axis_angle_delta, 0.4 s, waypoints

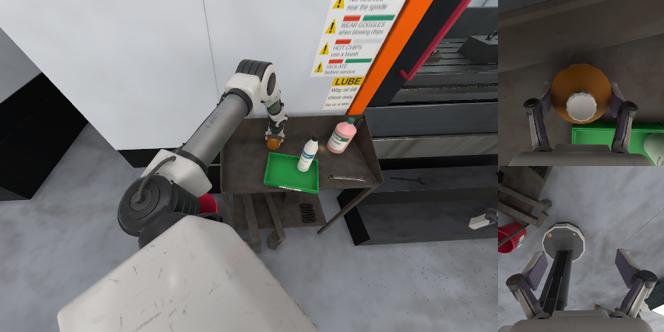R 565 -247 348, 0 0 -100, 0 -100 0, 96. L 677 472 56, 28 20 -94, 58 -82 0, 72. Camera 108 56 747, 40 44 -81, 74 -67 0

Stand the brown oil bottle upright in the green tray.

right position: -0.1 0.0 0.1; rotation: 0.55 -0.83 0.08 0.1
left position: -1.4 -2.5 4.9; rotation: -0.15 -0.99 0.06 0.2; gripper: 6.4
